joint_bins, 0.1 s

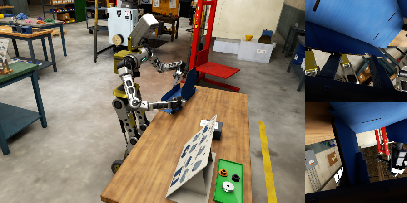R joints 32 32 -43 84 -64 52 -79, 479 -27 62, 13 96 -24, -99 14 1, 2. L joints 17 44 -14 116 90 -94 53, 352 164 93, -8 -66 -75, 24 -74 63, 50. Torso joints 447. Base. Camera 766 -1634 887, -29 84 -47, 94 34 4

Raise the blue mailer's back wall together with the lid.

128 128 128 128 128 128 128 0 126 131 132 132 129 129 91 117 128 128 128 128
